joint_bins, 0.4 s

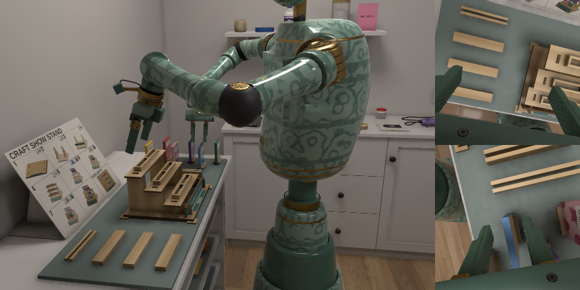R joints 78 79 -106 120 -113 57 -50, 339 -310 145, 9 32 -94, 96 -27 0, 38. L joints 78 41 -71 101 -145 105 8, 531 186 299, 32 -9 -94, -26 -97 0, 108. Torso joints 440. Base. Camera 418 1273 636, -9 -95 -31, -99 10 -2

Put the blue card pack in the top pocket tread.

113 120 124 116 127 107 133 48 128 128 128 128 128 128 128 250 128 128 128 128
